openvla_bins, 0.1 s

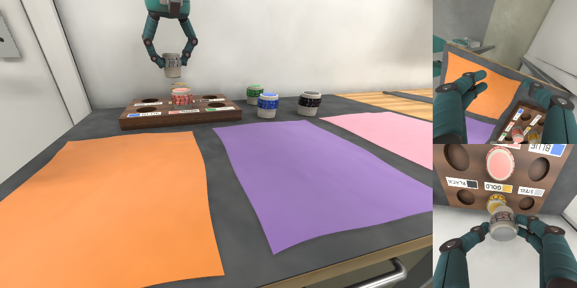R -113 -209 425, -14 71 69, -91 18 -36, 41, tips 0 -33 145, 12 25 146, -12 25 146. L -284 -75 166, 0 88 48, -56 -39 73, 61, tips 0 40 145, 12 -39 147, -12 -38 147. Base. Head -14 29. Camera 944, 0 -88 -48

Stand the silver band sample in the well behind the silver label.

114 134 127 128 128 128 52 128 128 128 128 128 128 128 128 128 128 128 128 128 128 128 126 128 128 128 128 128 128 128 128 128 128 128 128 128 128
